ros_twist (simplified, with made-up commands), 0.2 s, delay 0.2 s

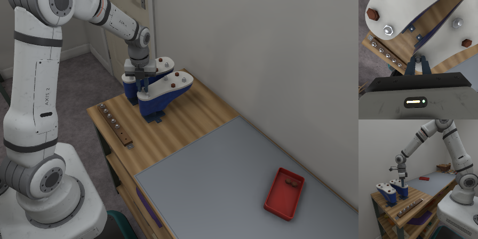R 490 233 153, 0 0 -100, 81 -58 0, 16. Base. Camera 148 -484 810, 40 55 -73, 82 -57 2

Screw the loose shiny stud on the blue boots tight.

twist: {linear: {x: 0.000, y: 0.000, z: 0.000}, angular: {x: -0.01, y: 0.01, z: 0.31}}
gripper: {position: 0.031}
cmd_vel: {linear: {x: 0.000, y: 0.000}, angular: {z: 0.00}}
